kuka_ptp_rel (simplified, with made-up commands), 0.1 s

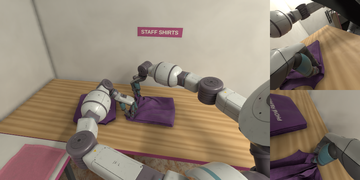R joints 129 -5 -98 30 -88 64 -163, 1016 120 842, -20 -6 -98, 93 32 -21, 0, tips 21 49 154, 29 67 155, 6 61 153. L joints 114 43 -74 68 128 -90 -85, 809 229 841, -8 -20 -98, 32 92 -21, 0, tips 22 -44 154, 31 -65 156, 7 -64 155. Torso joints 275. Base. Camera -15 440 1573, 81 -24 -54, -29 -96 -2

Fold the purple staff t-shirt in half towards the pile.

R: PTP_REL {A1 0.00, A2 -0.16, A3 0.05, A4 -0.32, A5 0.05, A6 0.06, A7 -0.18}
R: SET_thumb({thumb_x -1.4, thumb_y -24.2, thumb_z 6.4})
R: SET_index({index_x 0.6, index_y 20.3, index_z 4.0})
R: SET_middle({middle_x -0.4, middle_y 13.1, middle_z 2.0})
L: GRIP(0.0)
L: SET_thumb({thumb_x -1.5, thumb_y 22.5, thumb_z 6.5})
L: SET_index({index_x 0.5, index_y -21.0, index_z 5.0})
L: SET_middle({middle_x -0.5, middle_y -13.0, middle_z 2.9})
